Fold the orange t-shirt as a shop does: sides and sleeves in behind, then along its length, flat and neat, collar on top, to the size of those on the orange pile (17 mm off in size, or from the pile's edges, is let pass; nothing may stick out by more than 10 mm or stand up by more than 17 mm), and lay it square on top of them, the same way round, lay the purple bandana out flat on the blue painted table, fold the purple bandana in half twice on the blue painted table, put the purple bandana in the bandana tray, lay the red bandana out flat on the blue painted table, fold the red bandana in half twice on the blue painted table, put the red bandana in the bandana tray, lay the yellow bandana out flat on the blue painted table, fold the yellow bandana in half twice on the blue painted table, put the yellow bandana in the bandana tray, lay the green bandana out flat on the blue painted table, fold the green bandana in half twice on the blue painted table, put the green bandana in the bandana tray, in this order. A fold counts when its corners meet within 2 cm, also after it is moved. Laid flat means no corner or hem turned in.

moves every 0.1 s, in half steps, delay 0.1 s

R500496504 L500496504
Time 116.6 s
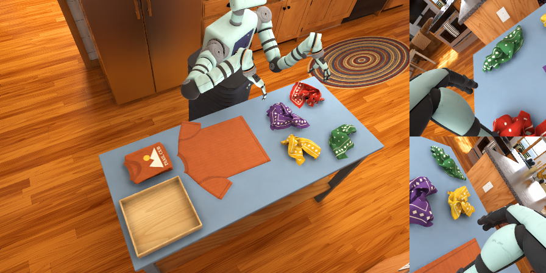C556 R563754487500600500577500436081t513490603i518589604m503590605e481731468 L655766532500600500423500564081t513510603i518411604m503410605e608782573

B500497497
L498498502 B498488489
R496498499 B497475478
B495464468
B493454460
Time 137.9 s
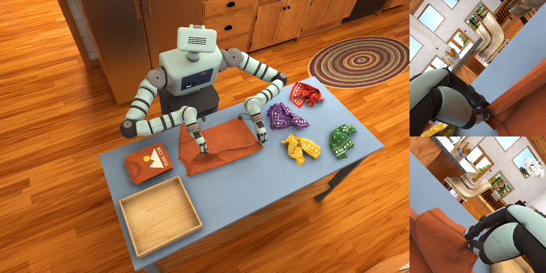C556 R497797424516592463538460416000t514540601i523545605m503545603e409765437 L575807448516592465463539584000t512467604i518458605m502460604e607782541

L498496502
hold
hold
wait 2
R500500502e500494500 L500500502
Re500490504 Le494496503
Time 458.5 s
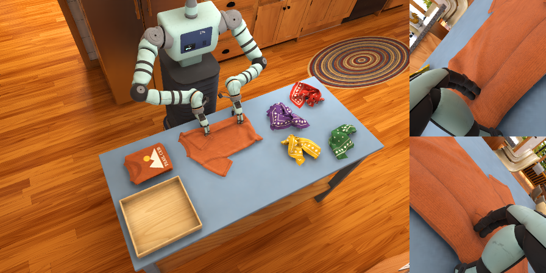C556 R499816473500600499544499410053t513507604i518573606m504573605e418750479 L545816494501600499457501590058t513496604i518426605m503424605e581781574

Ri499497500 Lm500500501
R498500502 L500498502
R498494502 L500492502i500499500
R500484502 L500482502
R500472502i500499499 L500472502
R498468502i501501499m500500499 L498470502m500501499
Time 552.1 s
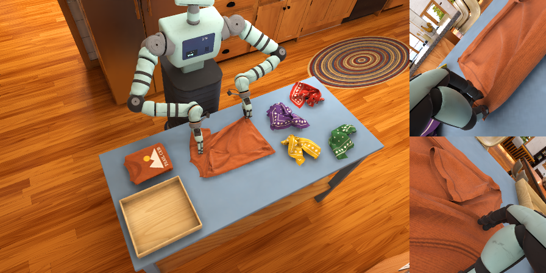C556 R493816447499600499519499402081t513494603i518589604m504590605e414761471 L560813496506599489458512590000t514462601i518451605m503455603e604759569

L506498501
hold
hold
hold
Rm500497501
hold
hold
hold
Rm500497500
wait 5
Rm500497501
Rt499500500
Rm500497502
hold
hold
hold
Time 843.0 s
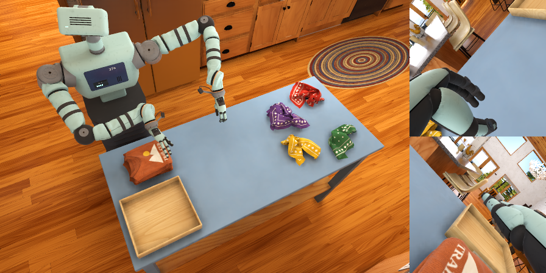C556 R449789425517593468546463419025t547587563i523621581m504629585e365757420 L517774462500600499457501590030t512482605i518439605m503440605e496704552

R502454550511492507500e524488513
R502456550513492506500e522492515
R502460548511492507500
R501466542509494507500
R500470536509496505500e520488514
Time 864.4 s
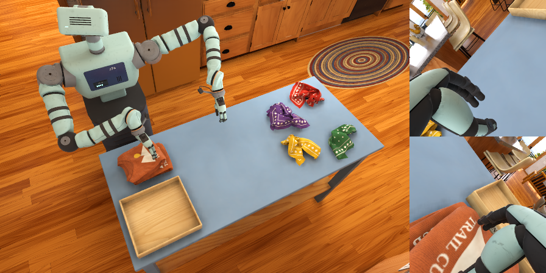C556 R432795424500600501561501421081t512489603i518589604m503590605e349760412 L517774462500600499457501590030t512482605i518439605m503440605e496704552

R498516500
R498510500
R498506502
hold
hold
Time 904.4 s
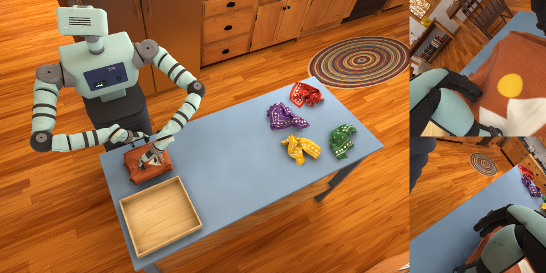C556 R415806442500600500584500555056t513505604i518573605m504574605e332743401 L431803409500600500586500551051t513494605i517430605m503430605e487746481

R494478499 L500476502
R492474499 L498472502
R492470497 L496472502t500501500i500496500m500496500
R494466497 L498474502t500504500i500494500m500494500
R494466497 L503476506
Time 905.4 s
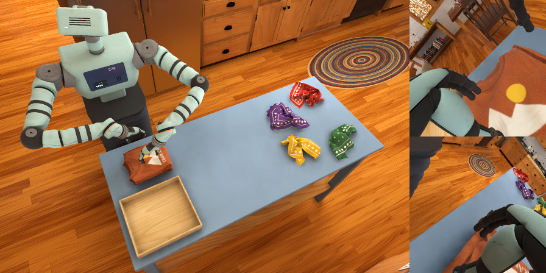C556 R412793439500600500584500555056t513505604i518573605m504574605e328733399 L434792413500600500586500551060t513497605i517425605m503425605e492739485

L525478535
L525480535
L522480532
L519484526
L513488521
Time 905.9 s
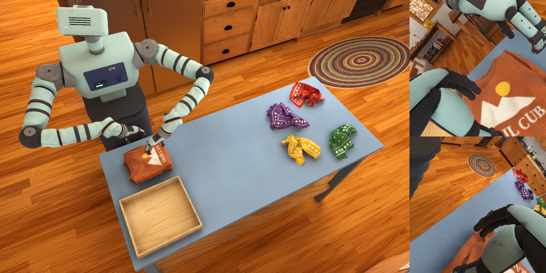C556 R412791439500600500584500555056t513505604i518573605m504574605e327732399 L441786422500600499586501551060t513497605i517424605m503425605e498734495

L508492513
L503496506
hold
L498496502
hold
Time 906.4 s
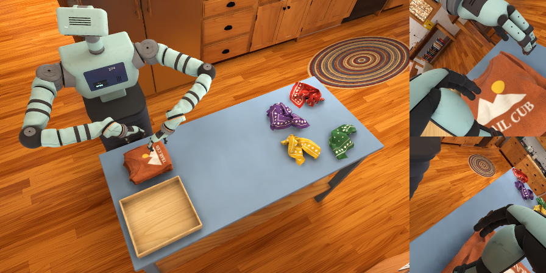C556 R412792439500600501584500555056t513505604i518573605m504574605e327732399 L443785425500600500586500551060t513497605i517424605m503425605e499732498

hold
R499498504496500499500 L496500497
R499500506491502495500 L493502491
R501504510485504492500 L490504481
R501506512478506489500 L485506474
R504508516474508485500 L482510468
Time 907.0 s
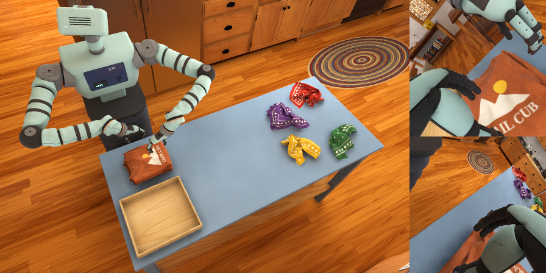C556 R412792440503600494585501553056t513505604i518573605m504574605e328732399 L442785422500600500586500551060t513497605i517424605m503425605e498733496

R504510518472510485500 L480512466500500498500
R504512518472510483500 L479512464
R506512517472508483500 L481514464
R506512515474508485500e521550507 L484514468
R504512514476508487500e521548507 L485514474
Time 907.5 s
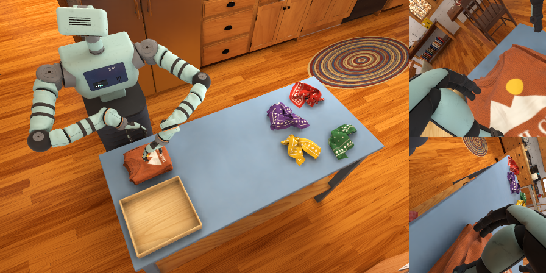C556 R414796443515594468589501546056t513505604i518573605m504574605e331742401 L438790413500600501586499550060t513497605i517424605m503425605e493737486

R503512512483506490500e515540508 L487516479
R503510508489502493500 L492512487
R501514506494500497500 L496516497
R500516504 L498520500
R500520500 L498522502
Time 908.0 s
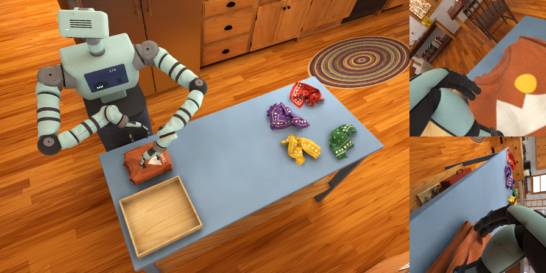C556 R416800445521587455591500542056t513505604i518573605m504574605e335751403 L435795407500600500586500550060t513497605i517424605m503425605e489741481

R502520498 L498524502
R502518500 L498522502
R500518500 L498520502
R500512500 L498516502
R500506500 L498508502
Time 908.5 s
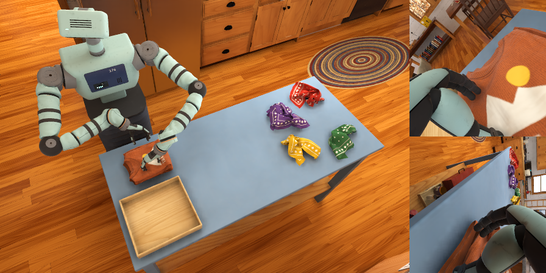C556 R416805445521587454591500542056t513505604i518573605m504574605e334755404 L435802407500600500586500551060t513497605i517424605m503425605e488746481

R498502502 L498502502
hold
R500498500
hold
R501496496
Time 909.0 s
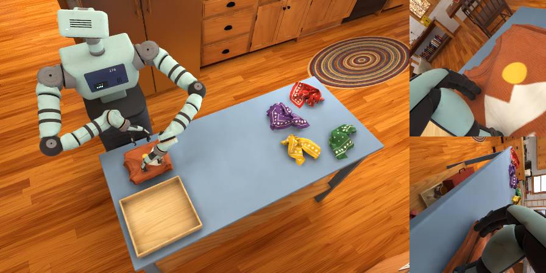C556 R417807444521587454591500542056t513505604i518573605m504574605e334756405 L435803407500600500586500551060t513497605i517424605m503425605e488746481

R501496494 Lt500499499
R501496494
R503496492
R505498489
R505498489
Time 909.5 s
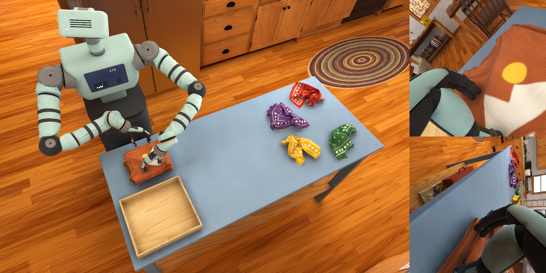C556 R417807442521587454591500542056t513505604i518573605m504574605e333755404 L435803407500600500586500551060t513497604i517424605m503425605e488746481

R505496489
R504496487 Lt500500501
R504496487
R505496489
R505498489
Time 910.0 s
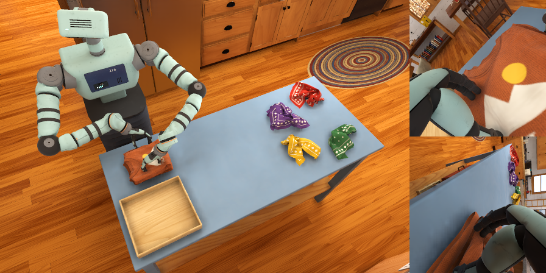C556 R419806439521587454591500542056t513505604i518573605m504574605e333753403 L435803407500600500586500551060t513497604i517424605m503425605e488746481

R504498487
R504498487
R504498487
R505500489
R503500494
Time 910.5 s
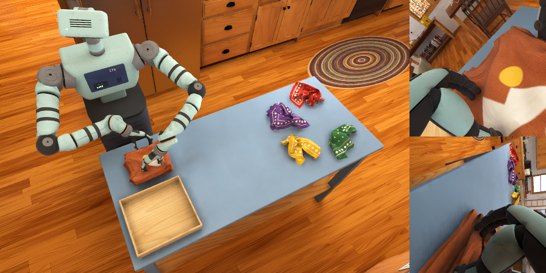C556 R421806436521587455591500542057t513505604i518574605m504574605e333752403 L435803407500600500586500551059t512497605i517424605m503425605e488746481

R501498496
R501500496 Lt501501500
R501500496t500501500i499499501
R500500498500502500500 Lt502501500
Ri498498501
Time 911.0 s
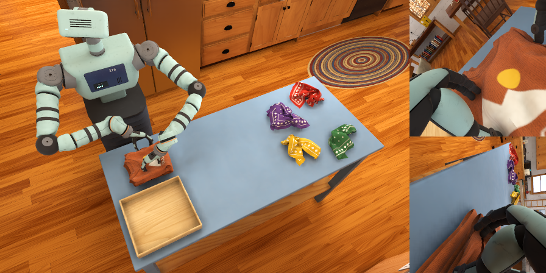C556 R421806435521587455591500542057t513505604i518574605m504574605e333751403 L435803407500600500586500551060t512497605i517424605m503425605e488746481

hold
Ri499498500
hold
hold
Ri499498499 Lt502500499
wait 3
Rt500499500i500498500 Lt501500500
hold
Lt500500501
Ri501499501
hold
hold
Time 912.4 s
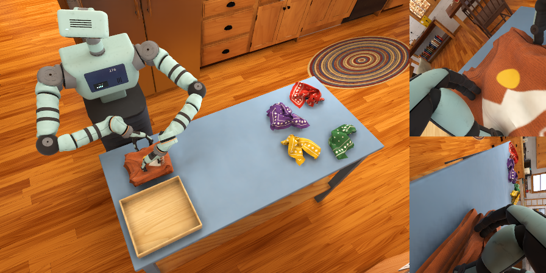C556 R421806434521587454591500542055t513505604i517573605m504574605e333751403 L435803407500600500586500551060t513497605i517424605m503425605e488746481

Ri501500500
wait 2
R498498500i501500500e504492498
hold
R498496502i501500500
R498494502
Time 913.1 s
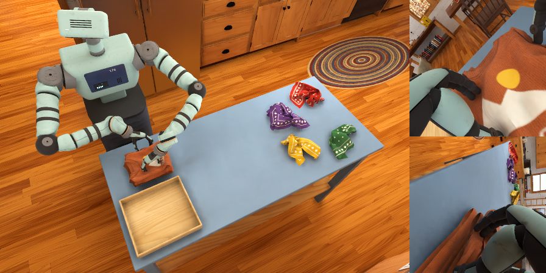C556 R421806434521587455591500542056t513505604i518573605m504574605e333750402 L435803407500600500586500551060t513497605i517424605m503425605e488747481

R497492504
R497492506i500501500
R495494509
R492496513
R492496515
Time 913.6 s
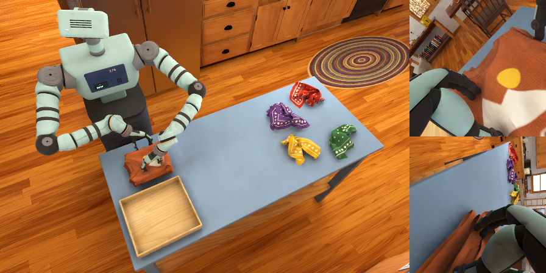C556 R421805435521587454591500542056t513505604i518573605m504574605e333750402 L435803407500600500586500551060t513497605i517424605m503425605e488746481

R492494517 Lt500501500
R490494517
R490494515500502500500
R491494511 L498494502
R493494509 L500490502
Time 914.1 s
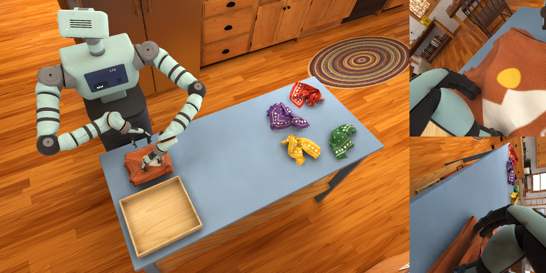C556 R418804439520587454591500541056t513505604i518574605m504574605e333752403 L435803407500600500586500551060t513497605i517424605m503425605e488746481

R495490507502498502500 L500484500
R494486503504498503500 L498478500
R492482501509498505500 L498472502t500499500
R488478499513498506500 L498470502
R488474498515498506500 L500472500
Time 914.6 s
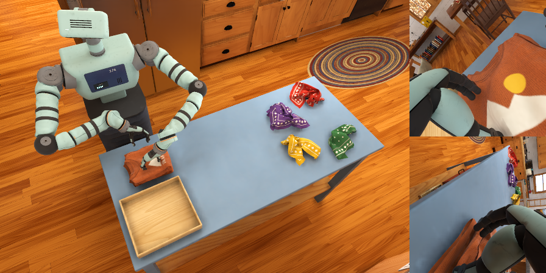C556 R417801440518589459591501542056t513505604i518574605m504574605e333749402 L435798407500600500586500551060t513497605i517424605m503425605e489744481

R487472496517498508500 L500474502
R487472496517496510500 L501474506
R487472496517496508500 L505474511
R487476496515498508500 L511474521
R490478497513498506500 L516474528
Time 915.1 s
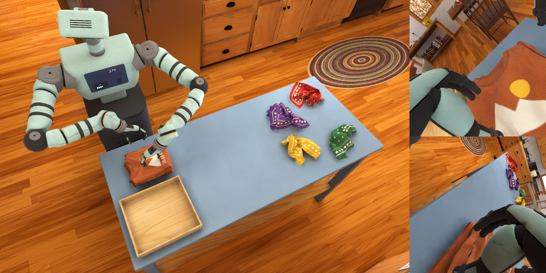C556 R413795439513595473589500545056t513505604i518574605m504574605e329737399 L436792408500600500586500551060t513497605i517424605m503425605e491740482

R494484499511498505500 L520472534500500502500
R496488500506498503500 L523472535
L525476537
R498496500 L523478537e518478532
L520480534
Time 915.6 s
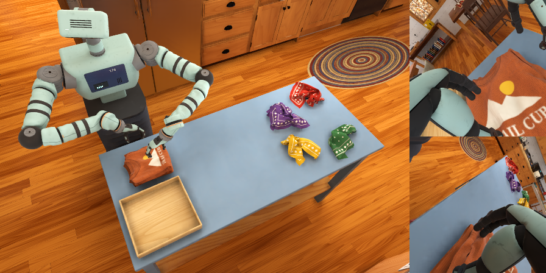C556 R412792439509598481589501546056t513505604i518574605m504574605e327732398 L443785418500600500586500551060t513497605i517424605m503425605e497736491

L518482528
L513486521
L508490515
hold
hold
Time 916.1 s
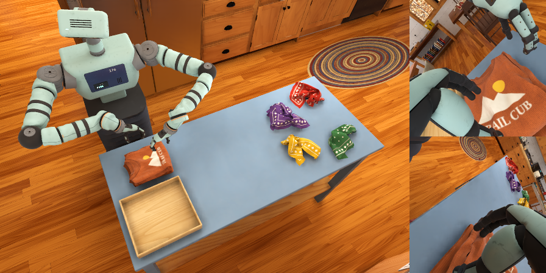C556 R412792439509598481589501546056t513505604i518574605m504574605e327732398 L447782424500600500586500551060t513497605i517424605m503425605e500732498

hold
Lt504498500i501497500m500499500
Lt526483499i501487498m500492500
Lt544462489i503470489m500473498
Lt544442473i504466483m500460491
Lt518434461i504471481m501460484
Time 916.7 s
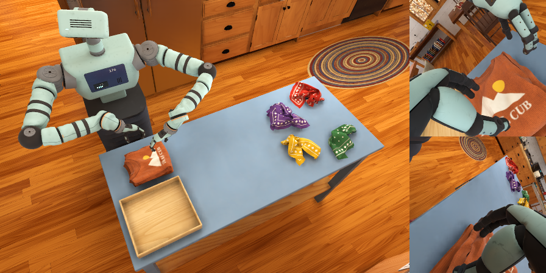C556 R412792439509598481589501546056t513505604i518574605m504574605e327732398 L447782424500600500586500551058t535484604i518412603m503416606e500732498

Lt492445465m501471482
Lt484467478i501492493
Lt489487492i501495495m500493493
Lt493497500i500496496
Rt500498500i499502500m500502500 Lt497499500
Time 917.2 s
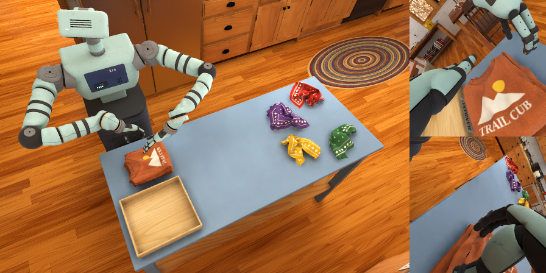C556 R412792439509598481589501546056t513505604i518574605m504574605e327732398 L447782424500600500586500551024t550414562i522382584m504372587e500732498

R498498502 L500500500
R496500502498502498500 L500502498499500504500
R496502500496502497500 L501504496495500507500
R496502500494502497500 L503508492493500509500
R494502503491502495500 L505512491493502511500
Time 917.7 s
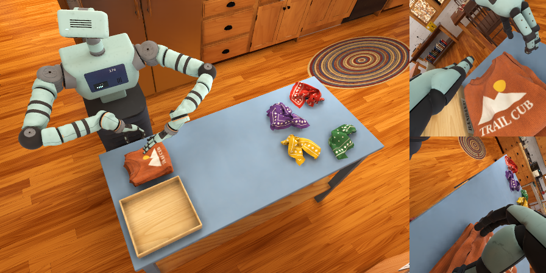C556 R412792439510597479589500545060t513503604i517575605m504575605e326733398 L447783423497600498586504551025t547413562i522379581m504372586e500734499

R494504503489500495500 L505514489494502513500
R494506501487502496500 L504516487492502513500
R494506501487502494500 L506520485492502513500
R494504501489502493500 L508522485492502515500
R494506503489502493500 L508522485490502515500
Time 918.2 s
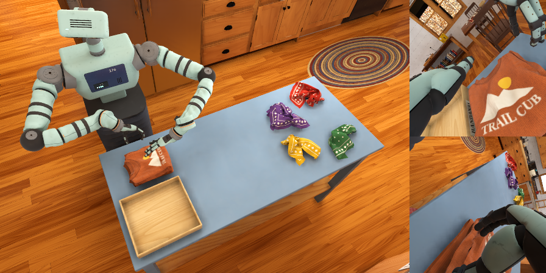C556 R411794438514594469590501544060t513503604i517575605m504575605e326737399 L449788419485598492586517548025t547413562i522379581m504372586e499742500

R494508503487502494500 L506522487490500515500
R494508501489502495500 L506524487490500515500
R496506500489502495500 L506524485492502515500
R496508502491502495500 L506524487492502515500
R496508502494502497500 L504524487492500513500
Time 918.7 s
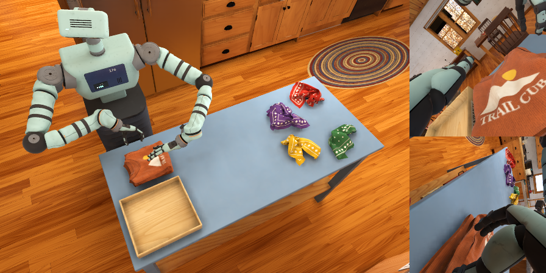C556 R410796438519589459591500542060t513503604i517575605m504575605e325743400 L451795414469594484582535545025t547413562i522379581m504372586e496753500

R496508500494500497500e500508502 L505524489493500509500
R496508500 L503522492495502509500
R496508500498500498500 L501522494495502507500
R498508500 L501520496497500504500
R498510502 L498518500
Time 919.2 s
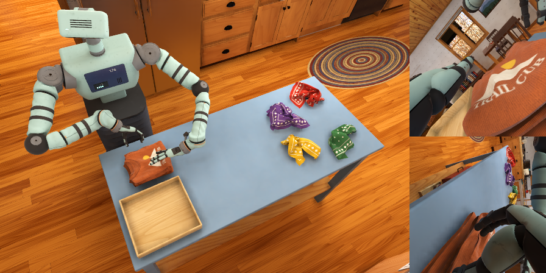C556 R409799438521587455591500542060t513503604i517576605m504575605e324747401 L452802411460589479579546541025t547413562i522379581m504372586e492762499

R498512502 L498518502e486520498
R500514500 L498520502
R500514500 L498522502
R500514498 L498522500
R500512498 L500520500
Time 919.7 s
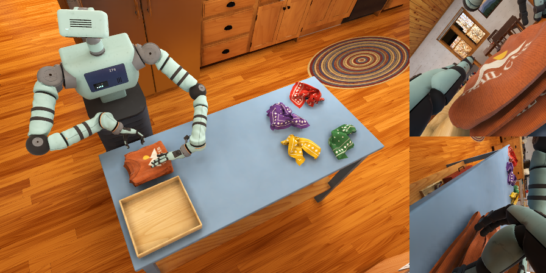C556 R410803437521587455591500542060t513503604i517576605m504575605e324750402 L452808411459588479578547541025t547413562i522379581m504372586e489767498

R498508500 L498514502
R498504500 L498508502
L498504502
hold
R498498502
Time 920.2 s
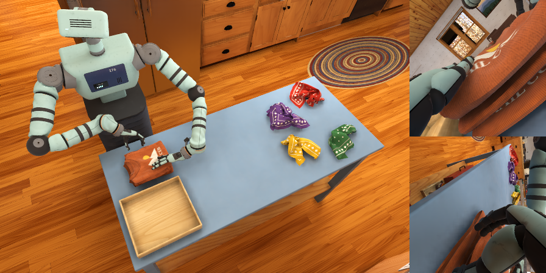C556 R410806437521587455591500542060t513503604i517575605m504575605e323751402 L452813411459589479578547541025t547413562i522379581m504372586e487769498

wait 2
L498498500
L498502500
L498504502
L498504502
L498502502
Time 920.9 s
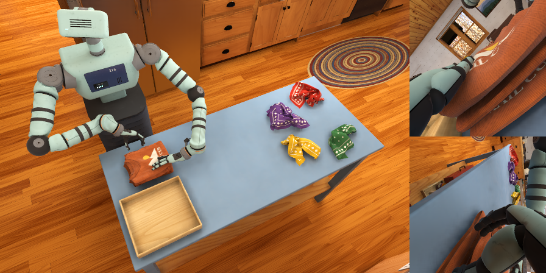C556 R410806437521587455591500542060t513503604i517576605m504575605e323752402 L452814411459589479578546541025t547413562i522379581m504372586e487770498

L498502502
L498504500
L498504500
L498504502
L498504502
